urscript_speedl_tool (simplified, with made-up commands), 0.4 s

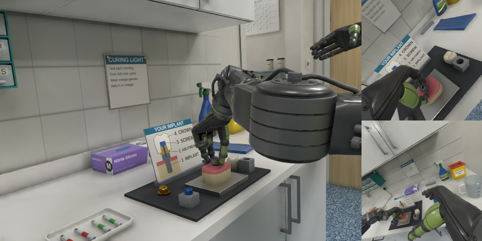R 459 -65 868, -75 45 -48, -53 2 85, 96, tips 15 -12 123, 21 106 124, 4 106 125, -13 107 122, -28 104 102. L 77 212 719, 1 100 -1, 54 -1 -84, 29, tips 15 -26 124, 24 -70 125, 6 -69 125, -10 -41 57, -22 -41 52. Camera 292, -1 14 99, 100 7 0

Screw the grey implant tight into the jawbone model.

right: speedl(in_tool([0.000, 0.000, 0.000, 0.00, 0.00, 0.00]), a=5)
right: rq_move(0)
right: set_thumb([0.000, 0.000, 0.000])
right: set_index([0.000, 0.000, 0.000])
right: set_middle([0.000, 0.000, 0.000])
right: set_ring([0.000, 0.000, 0.000])
right: set_little([0.000, 0.000, 0.000])
left: speedl(in_tool([0.002, 0.000, 0.000, 0.00, 0.00, -2.03]), a=5)
left: rq_move(172)
left: set_thumb([0.000, 0.002, 0.000])
left: set_index([0.000, 0.000, 0.000])
left: set_middle([0.000, 0.000, 0.000])
left: set_ring([0.000, 0.003, 0.010])
left: set_little([0.002, 0.002, 0.009])
